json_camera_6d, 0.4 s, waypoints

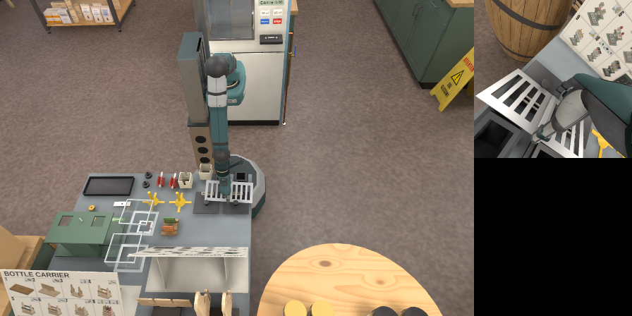R -39 157 1505, 10 31 94, -7 95 -31, 62, tips 15 -6 125, 15 99 125, 6 43 74. Base. Camera 2067, -5 -64 -76
{"arm": {"position": [-0.039, 0.157, 1.505], "rotation": [0.993, 0.033, -0.116, -0.068, 0.949, -0.308], "gripper": 0.062, "thumb": [0.015, -0.006, 0.125], "index": [0.015, 0.099, 0.125], "middle": [0.006, 0.043, 0.074]}, "base": [0.000, 0.000, 0.000]}

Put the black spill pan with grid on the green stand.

{"arm": {"position": [-0.039, 0.158, 1.510], "rotation": [0.993, 0.033, -0.116, -0.068, 0.949, -0.308], "gripper": 0.061, "thumb": [0.015, -0.004, 0.125], "index": [0.015, 0.095, 0.125], "middle": [0.006, 0.043, 0.074]}, "base": [0.000, 0.000, 0.000]}
